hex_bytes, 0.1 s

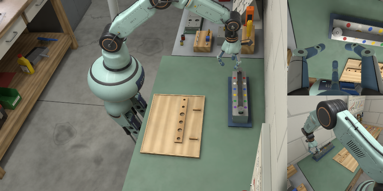R 268 1123 1213, -1 100 0, -52 -1 -86, 60, tips 0 -38 146, 33 19 147, -32 19 146. Base. Camera 1270, -12 72 68, 99 16 0

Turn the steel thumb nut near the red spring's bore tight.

79F81C7B380180B71F940800800800800800800800800800800800800
